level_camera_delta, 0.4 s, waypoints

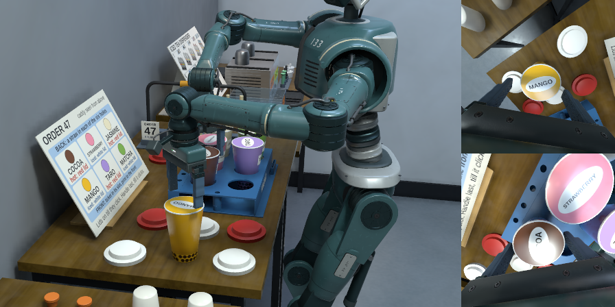R -65 637 1549, 1 100 0, 82 -1 57, 99. L -92 604 1244, 1 100 -1, -56 1 83, 99. Base. Camera 769, 1 38 93, 100 -1 0

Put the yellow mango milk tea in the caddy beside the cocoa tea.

R491446521500507500494 L500500500 B500500500
